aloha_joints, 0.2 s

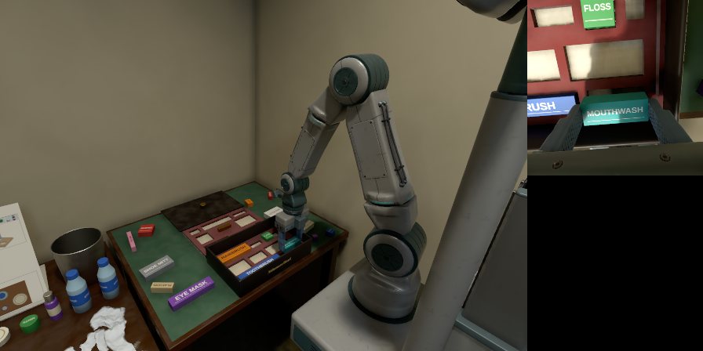R joints -10 17 -10 140 7 23 -6, 377 8 59, 0 0 -100, 1 -100 0, 73. Torso joints 447. Base. Camera -130 566 638, 69 -59 -41, -64 -77 2
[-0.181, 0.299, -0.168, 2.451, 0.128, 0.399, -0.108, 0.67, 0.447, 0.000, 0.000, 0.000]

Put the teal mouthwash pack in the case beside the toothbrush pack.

[-0.180, 0.313, -0.169, 2.450, 0.130, 0.393, -0.106, 0.60, 0.448, 0.000, 0.000, 0.000]
